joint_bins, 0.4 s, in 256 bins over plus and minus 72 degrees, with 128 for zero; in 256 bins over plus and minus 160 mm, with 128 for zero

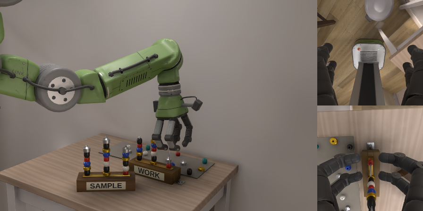R joints 65 -20 77 50 125 130 -72, 229 -595 915, -10 -11 -99, -75 67 0, 27, tips 18 -22 131, 18 21 131, -18 22 131, -18 -22 131. L joints -29 -12 87 38 120 148 -122, 459 -10 987, 0 0 -100, 0 -100 0, 126, tips 18 74 147, 18 -74 147, -18 -74 147, -18 74 147. Torso joints 742. Base. Camera -658 -377 1253, 96 -18 -23, -18 -98 3

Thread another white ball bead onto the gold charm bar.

111 137 135 120 111 143 135 54 128 128 128 128 128 128 128 128 128 128 128 128 128 128 128 128 128 128 128 255 128 128 128 128 128 128 128 128 128 128 128 128 128 128 128 128
